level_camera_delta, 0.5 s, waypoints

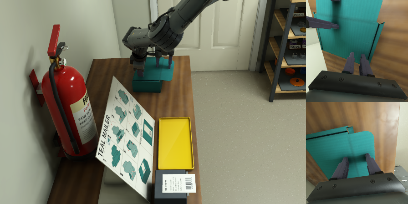R -9 943 1382, -11 99 -7, 99 10 -13, 52. L -123 924 1304, -5 94 35, -16 34 -93, 20. Base. Camera 1025, -4 65 76, 100 7 0

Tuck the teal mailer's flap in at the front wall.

R504512499505501541500 L434510542501496502557 B500500500
